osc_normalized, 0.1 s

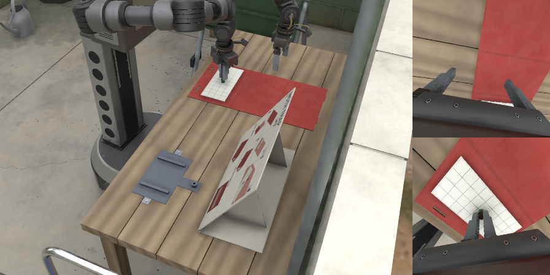R 453 11 841, 1 0 -100, 92 -39 1, 11. L 630 151 893, 1 -5 -100, 7 -100 5, 110. Base. Camera 1082 -1236 1872, -35 62 -70, 87 50 1

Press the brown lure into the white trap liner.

[-0.005, -0.005, -0.012, 0.000, 0.000, 0.000, 1.00, 0.009, -0.006, -0.010, 0.000, 0.000, 0.000, -1.00, 0.000, 0.000, 0.000]
